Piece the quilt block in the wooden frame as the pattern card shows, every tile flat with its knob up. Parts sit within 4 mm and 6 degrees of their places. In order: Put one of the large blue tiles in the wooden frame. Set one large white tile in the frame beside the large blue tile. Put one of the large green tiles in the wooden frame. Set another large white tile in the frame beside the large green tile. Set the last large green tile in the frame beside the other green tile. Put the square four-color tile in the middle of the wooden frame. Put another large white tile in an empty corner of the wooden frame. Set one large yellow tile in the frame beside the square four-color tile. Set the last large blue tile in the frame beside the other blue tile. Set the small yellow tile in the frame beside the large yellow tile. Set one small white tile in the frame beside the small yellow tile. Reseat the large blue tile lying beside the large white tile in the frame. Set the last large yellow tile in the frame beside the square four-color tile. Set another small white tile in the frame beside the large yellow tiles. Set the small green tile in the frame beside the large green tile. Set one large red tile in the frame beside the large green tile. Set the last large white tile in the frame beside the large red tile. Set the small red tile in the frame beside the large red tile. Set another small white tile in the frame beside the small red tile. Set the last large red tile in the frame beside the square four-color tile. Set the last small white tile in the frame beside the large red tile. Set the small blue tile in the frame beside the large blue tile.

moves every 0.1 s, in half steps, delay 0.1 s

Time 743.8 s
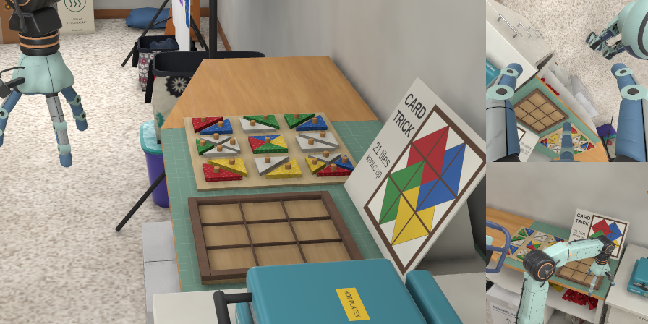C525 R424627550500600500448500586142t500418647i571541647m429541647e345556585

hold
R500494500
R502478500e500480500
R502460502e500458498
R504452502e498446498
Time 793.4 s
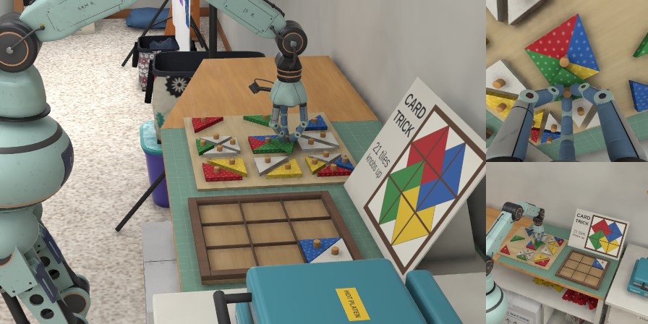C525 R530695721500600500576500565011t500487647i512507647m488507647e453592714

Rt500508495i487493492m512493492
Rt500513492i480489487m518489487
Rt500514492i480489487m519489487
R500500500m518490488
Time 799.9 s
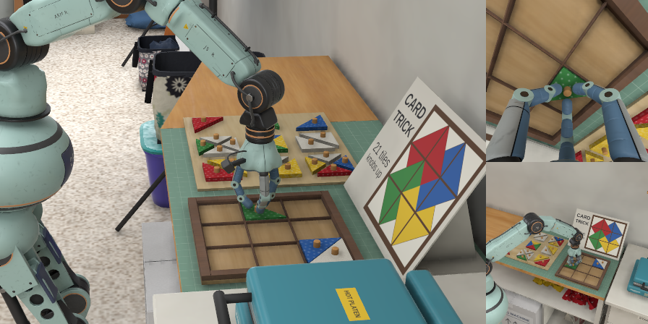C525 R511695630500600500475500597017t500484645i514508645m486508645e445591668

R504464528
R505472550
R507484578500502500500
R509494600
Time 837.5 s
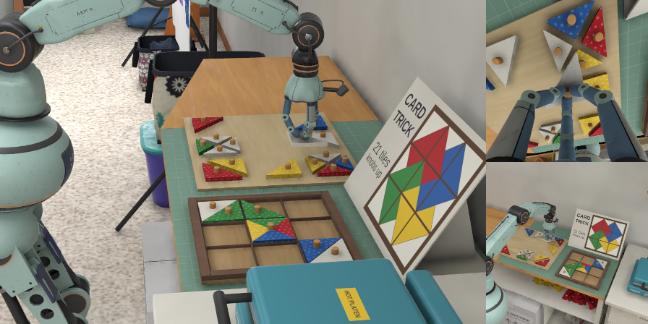C525 R537685699500600501437500423008t500489646i511507646m490506646e455595703

R458500381
R458500379
R456500377
R456498379
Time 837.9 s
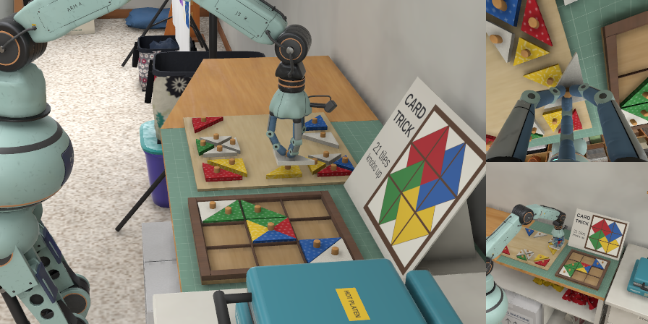C525 R527685673500600501437501423008t500489646i511507646m490506646e450588690

R456500379
R458500381
R458500379
R458500381
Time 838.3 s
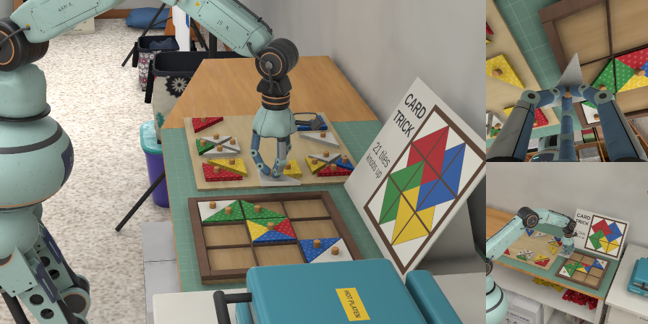C525 R518685646500600501437501423008t500489646i511507646m490506646e446586677

R456500379
R456500379
R458502381
R458500381
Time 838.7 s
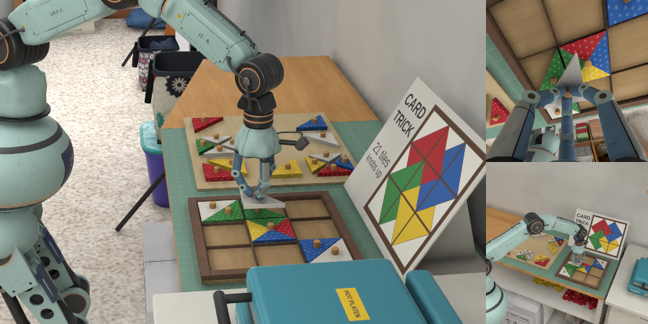C525 R509685620500600501437501423008t500489646i511507646m490506646e442590664

R458500383
R461504389
R465508400
R473514424
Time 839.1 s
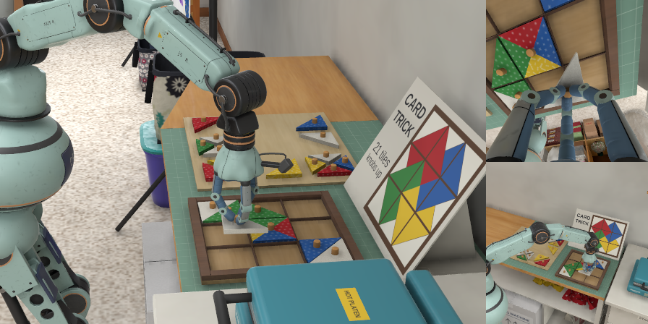C525 R499685595500600501437501423008t500489646i511507646m490506646e438599650

R481520446
R490524468
R496526486
R498520496
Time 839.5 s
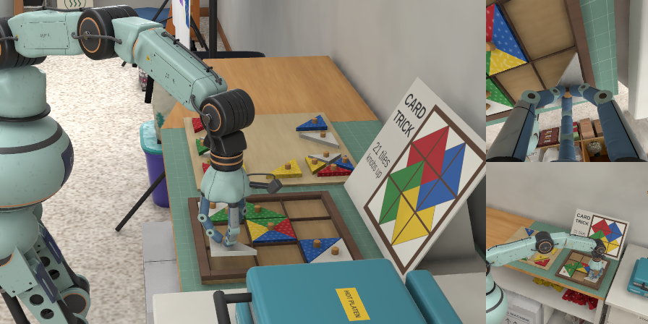C525 R495689582500600501437501423008t500489646i511507646m490506646e436609643

R500512498
R500506500m519491488
R500504500
hold
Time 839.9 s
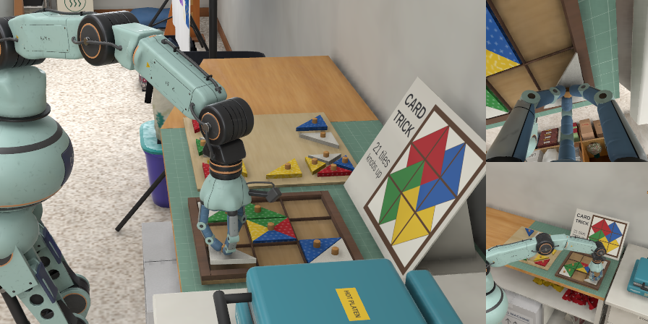C525 R495693582500600500437500423008t500489646i511507646m490506646e436611642

hold
hold
R502502500500494500500
R502504502500490500500
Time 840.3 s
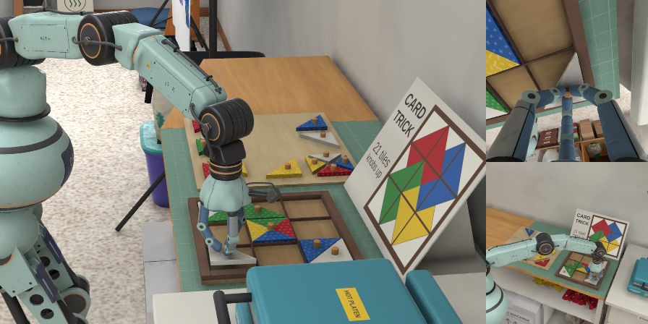C525 R495693582500600500437500422008t500489646i511507646m490506646e436611642

R502506502500492500500
R502506500
R500510500
R500512500
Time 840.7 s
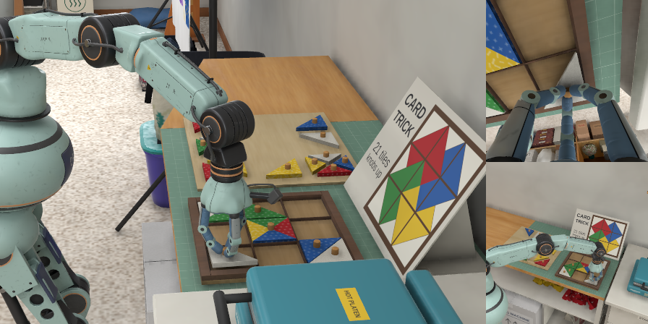C525 R495694582500600500441500419008t500489646i511507646m490506646e436612642

R500512500
R500510500
R498510498
R498510498
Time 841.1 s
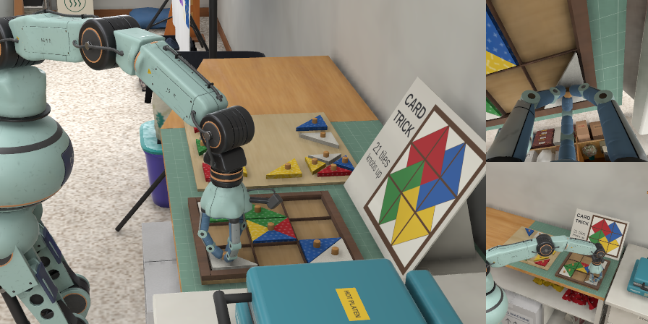C525 R495697582500600500441500419008t500489646i511507646m490506646e436614642

hold
hold
R500500500
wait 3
Rt500509496i489493494m511494494
R500502500t500501499i498499499m502499499
Rt500498500i501501500m499501500
Rt500496500i503502500m497502500
Rt500493500i505503500m494503500
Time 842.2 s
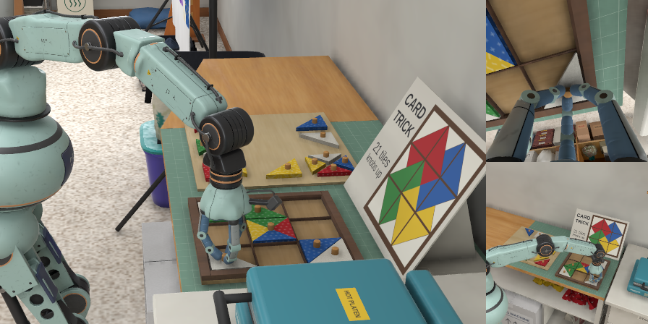C525 R495697582500600500441500419010t500488646i512507646m489507647e436614642

Rt500492500i506503500m494504500
Rt500492500m493504500
Ri505502500
Rt500498501i504502501m496502501
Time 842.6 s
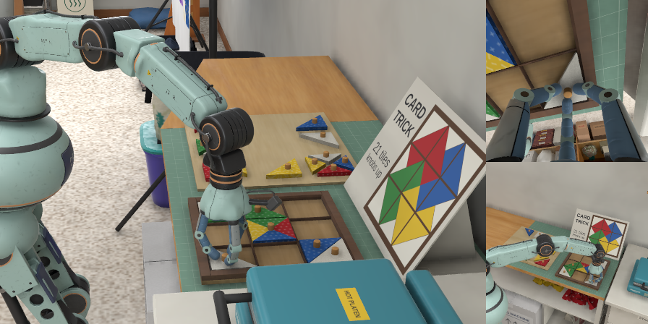C525 R495697582500600500441500419023t500480646i517510646m484510646e436614642

Rt500501500
R500496498t500502500
R500486498t500502500m498500501
R500476502i498499500m501499500
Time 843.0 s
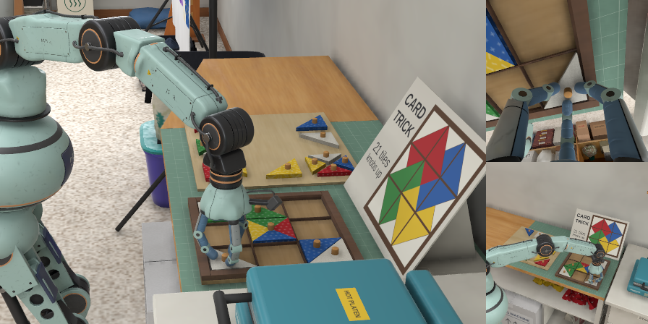C525 R495697581500600500441500419028t500479646i520511647m481511647e436614642

R500466506i497498500m502499500
R500462518
R501466542i498499500m502499500
R501476568
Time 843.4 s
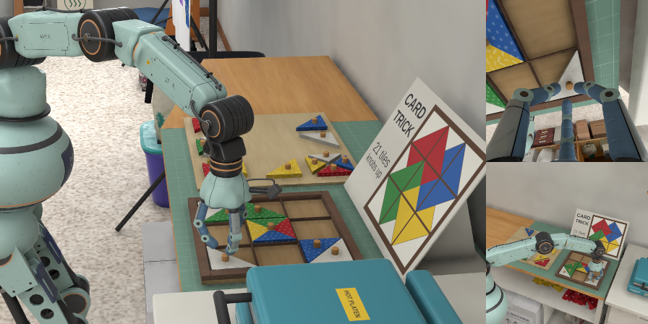C525 R495691583500600500441500419025t500480647i518510647m482510647e436608643

R501488596
R500496616
R500498628
R500498630
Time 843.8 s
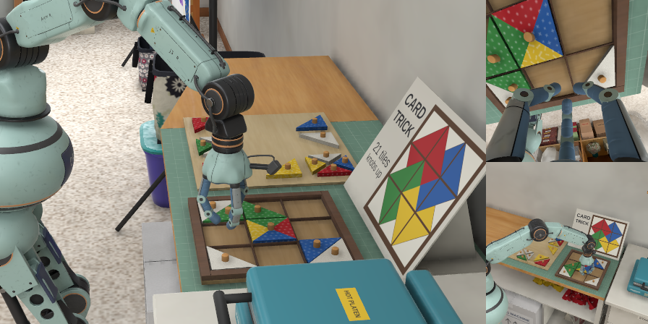C525 R495688603500600500441500420024t500480647i517510647m483510647e436589655

R500498632
R498500628
R500500630
R500500630
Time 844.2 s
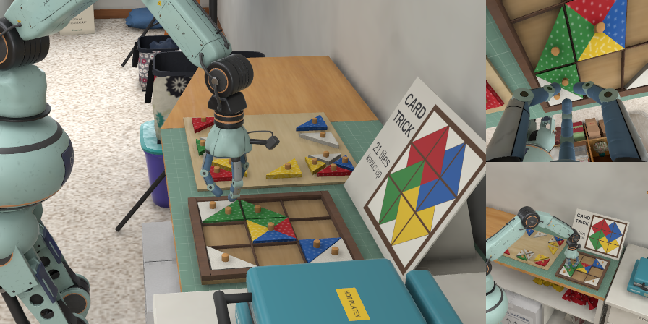C525 R495687631500600499441500419024t500480647i517510647m483510647e435576670

R500498632
R500498630
R500500628
R500500626
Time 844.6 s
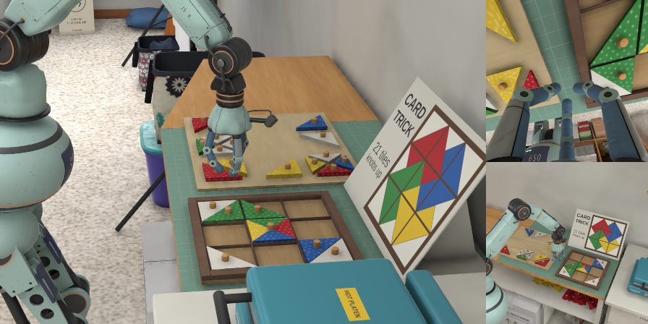C525 R495687660500600499441500420024t500480647i517510647m483510647e434568685

R501500614
R501502598
R499506572
R501506550
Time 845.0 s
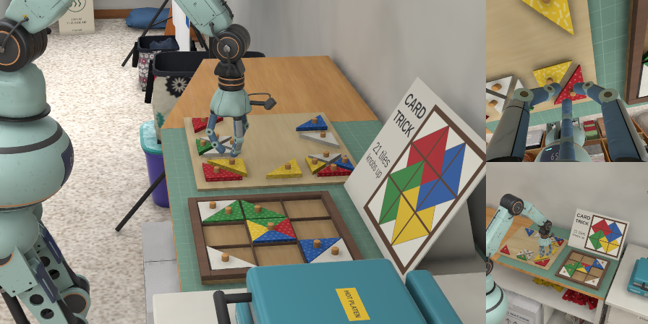C525 R495688685500600499441499420024t500480647i517510647m483510647e434565697

R500506528
R500508512
R500508504
R500508500
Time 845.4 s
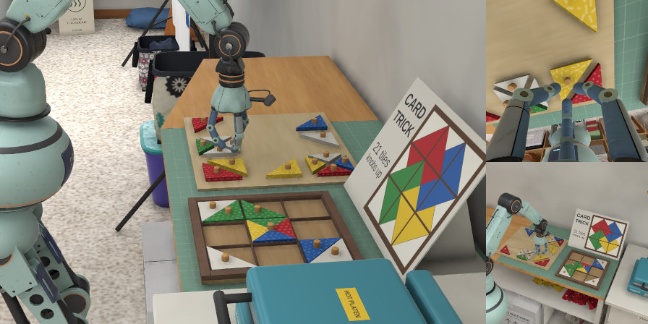C525 R495689692500600500441500420024t500480647i517510647m483510647e434565700

R500506500
R500504500
hold
hold
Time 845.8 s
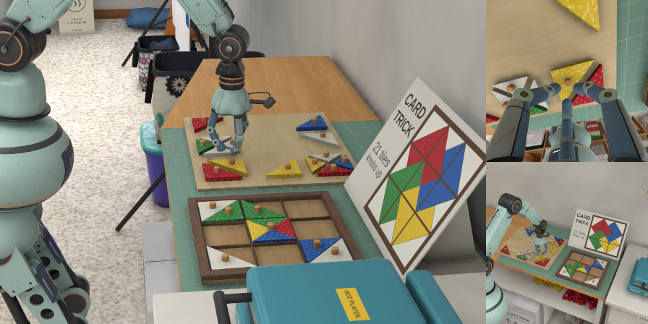C525 R495690692500600500441500420024t500480647i517510647m483510647e435566700

R502508498
R504518498
R504528498
R502530498
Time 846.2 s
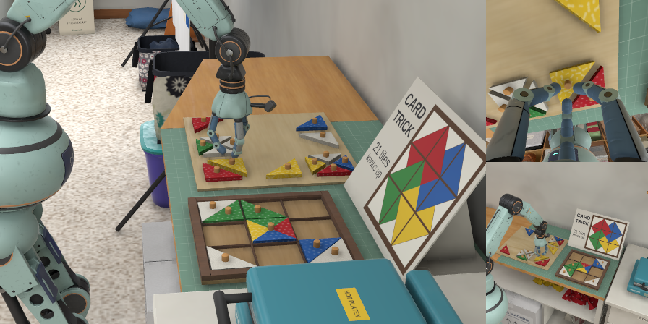C525 R496693692500600500441500420024t500480647i517510647m483510647e436567700

R500526500
R500518500t500505500i496498500m504497500
R500510500
Rt500505500i495497500m505497500
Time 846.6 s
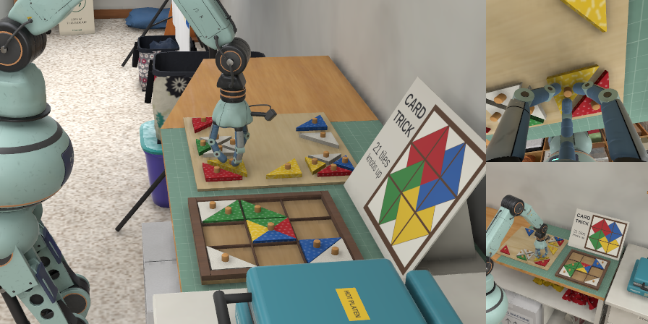C525 R496698692500600500441500420020t500482647i516509647m485509647e439570699

Rt500505500i495497500m505498500
Rt500505500i495497500m505498500
Rt500505500i499500500m505497500
Rt500503498i495497497m505497497
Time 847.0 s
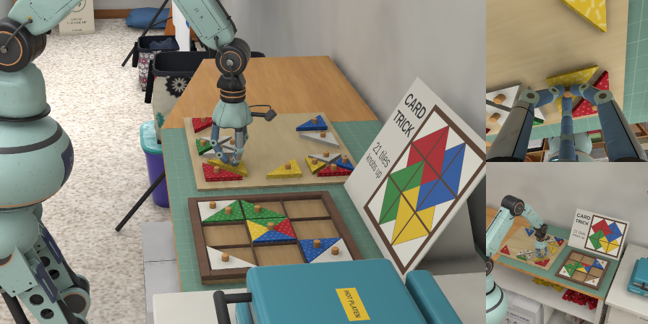C525 R496698691500600500441500420011t500487647i512507648m489506648e439570699

Rt500508495i488493493m511493493
Rt500514492i481489488m517490488
Rt500515491i480489487m518489487
R500498500t500514492m518490488
R500486500
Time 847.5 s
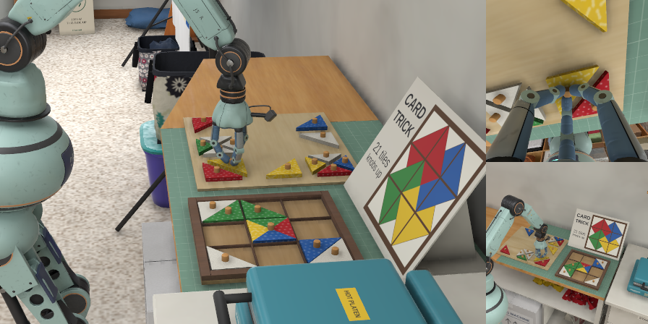C525 R496698692500600500441500420008t500488646i511506646m490505646e439571699

R500472500
R500458496
R502450488
R502456468
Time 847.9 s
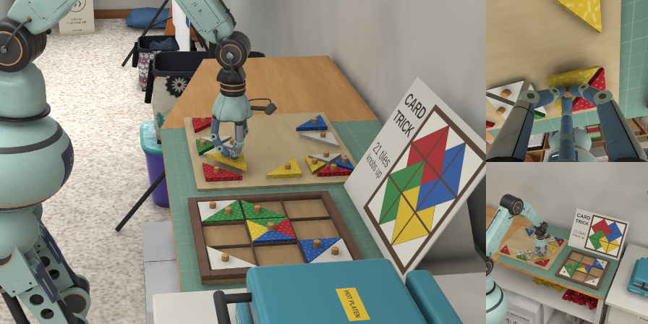C525 R496693691500600500441500420008t500489646i511507646m490505646e436568700

R503468446
R507482418
R507494398
R507500386
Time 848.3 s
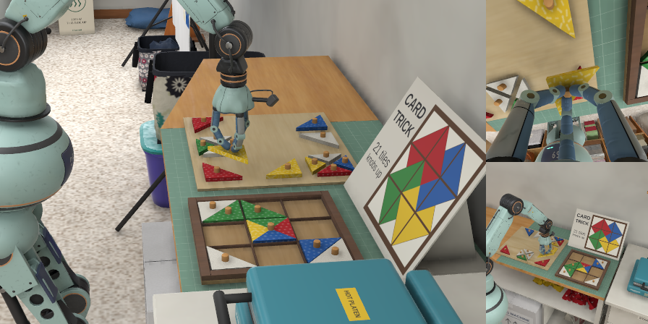C525 R497685680500600500441500420008t500489646i511507646m490505646e433565695

R506502382
R508500380
R508500378498498500500
R506500380
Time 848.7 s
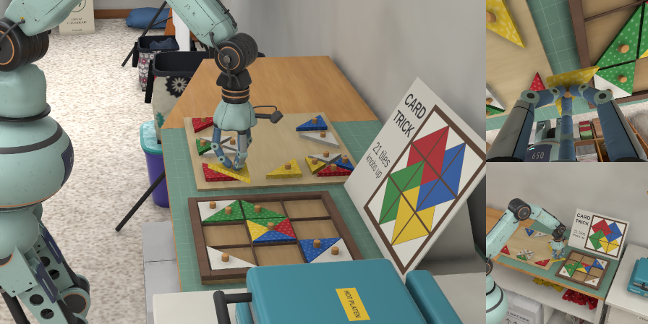C525 R498685655500600501441501420008t500489646i511507646m490505646e435570682

R506502382
R506502382
R506500380
R508500380
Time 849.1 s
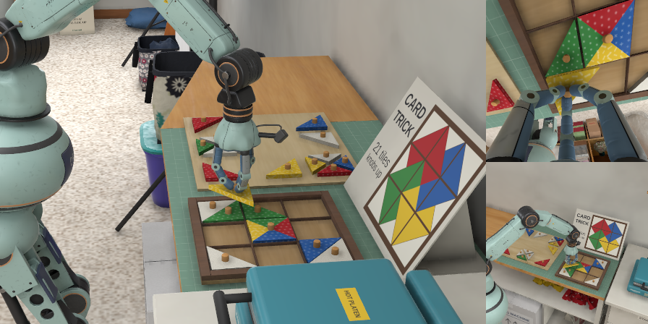C525 R499685628500600501441500419008t500489646i511507646m490505646e437579669

R508502384
R507504390
R505508404i482488488m518491488
R503514426
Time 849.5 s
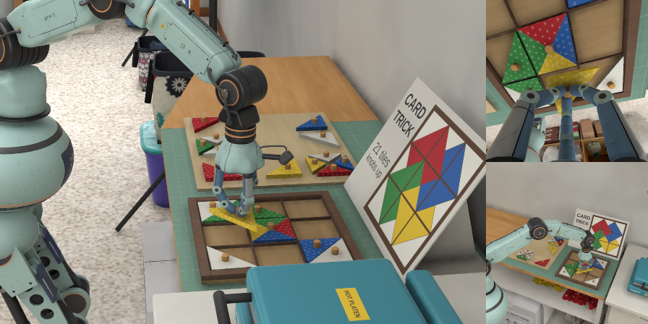C525 R501685603499600501441500419008t500489646i511507646m490505646e438594655

R503520446
R504524470
R502526486
R502518494
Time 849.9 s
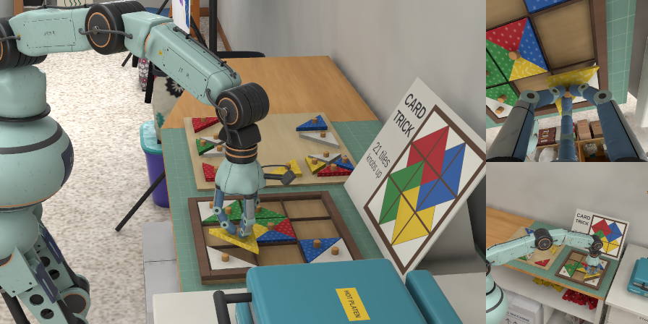C525 R501689590500600500441500419008t500489646i511506646m490505646e439608647

R500512498
R500506500
R500504502
hold
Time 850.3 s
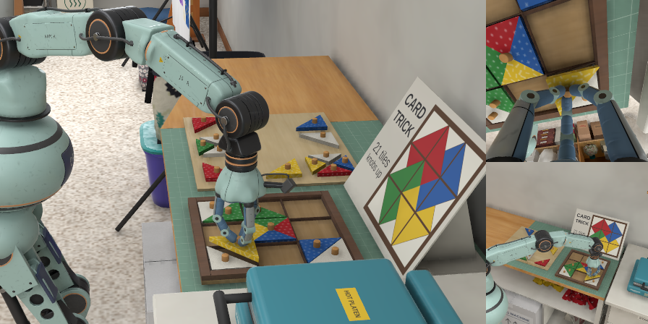C525 R502692590500600500441500419008t500489646i511506646m490505646e439610647

R500500500
hold
hold
R498502500
R496504498500498500500
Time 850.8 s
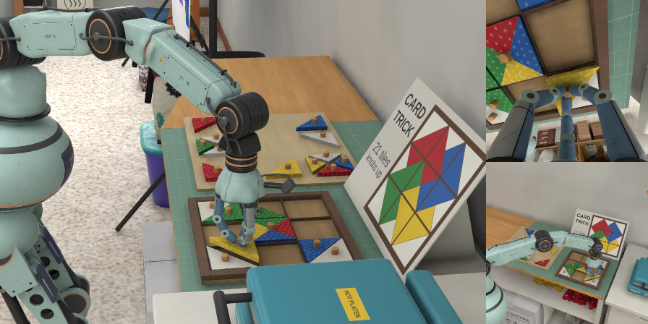C525 R502693590500600500441500419008t500489646i511506646m490505646e439610647

R496504498
R498506500
R500508500
R500512500
